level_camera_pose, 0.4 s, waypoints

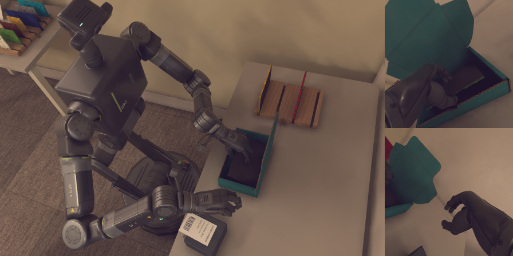R -2 970 337, 50 87 -5, 86 -49 14, 27, tips 15 26 124, 24 68 125, 6 67 125, -10 40 66, -21 39 59. L 51 1108 583, 16 98 -7, -92 17 35, 45, tips 15 -16 125, 23 -75 126, 7 -76 125, -10 -40 66, -21 -40 60. Base. Camera 1174, -10 83 55, 99 12 0
R500743334550587495586451514027t500500500i500500500m500500500r500500500l500500500 L513777396516598493408517535045t500500500i500500500m500500500r500500500l500500500 B500500500

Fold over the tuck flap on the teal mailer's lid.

R501739336550586494586451510026t500501500m500500499 L519757408532594487414535536041t500497500l499500500
